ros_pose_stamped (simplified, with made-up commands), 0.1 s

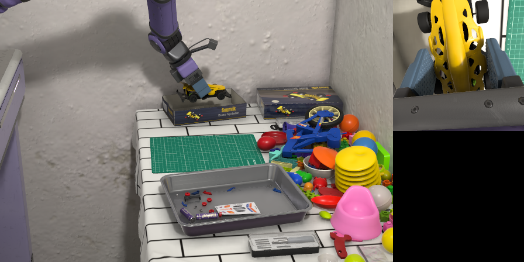R 860 195 121, 55 7 -83, 12 -99 0, 63. Camera 635 -1597 777, 11 91 -40, 99 -12 0
pose: {position: {x: 0.8599, y: 0.1948, z: 0.1210}, orientation: {x: -0.956, y: -0.058, z: -0.289, w: 0.017}}
gripper: {position: 0.0626}

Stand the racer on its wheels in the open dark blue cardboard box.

pose: {position: {x: 0.8706, y: 0.2437, z: 0.1179}, orientation: {x: -0.955, y: -0.070, z: -0.288, w: 0.021}}
gripper: {position: 0.0604}
